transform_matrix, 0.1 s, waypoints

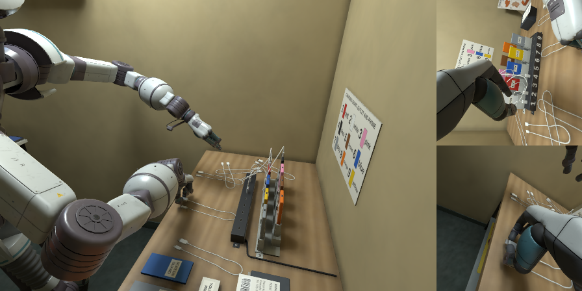R 557 107 15, 0 0 -100, 50 87 0, 1, tips 24 42 133, 27 73 135, 8 54 83. L 713 261 203, 63 15 -76, -42 89 -17, 10, tips 21 -36 153, 23 -80 155, 9 -55 93. Base. Camera 611 -797 718, 9 89 -44, 100 -10 2
right matrix: -0.867 0.498 -0.004 0.557 0.498 0.867 -0.002 0.107 0.003 -0.004 -1.000 0.015; gripper: 0.001; thumb: 0.024 0.042 0.133; index: 0.027 0.073 0.135; middle: 0.008 0.054 0.083
left matrix: -0.657 -0.419 0.627 0.713 -0.425 0.892 0.151 0.261 -0.622 -0.168 -0.765 0.203; gripper: 0.010; thumb: 0.021 -0.036 0.153; index: 0.023 -0.080 0.155; middle: 0.009 -0.055 0.093
base: 0.000 0.000 0.000

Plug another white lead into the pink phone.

right matrix: -0.831 0.555 -0.039 0.558 0.555 0.832 0.023 0.107 0.045 -0.003 -0.999 0.048; gripper: 0.000; thumb: 0.025 0.049 0.130; index: 0.028 0.067 0.132; middle: 0.008 0.054 0.079
left matrix: -0.657 -0.419 0.626 0.712 -0.425 0.892 0.151 0.260 -0.622 -0.167 -0.765 0.203; gripper: 0.011; thumb: 0.022 -0.035 0.154
base: 0.000 0.000 0.001
